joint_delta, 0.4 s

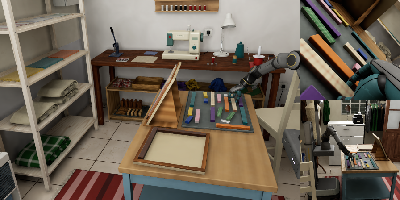R joints 67 47 6 77 42 46 -92, 376 -422 21, 3 0 -100, 100 1 3, 9, tips 13 24 104, 14 54 105, 6 36 59. Torso joints 468. Base. Camera 536 1145 702, 21 -89 -40, -98 -21 -3

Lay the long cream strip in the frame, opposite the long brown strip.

R462396497586485487560491t501512496i501488497m500500496 B500500500
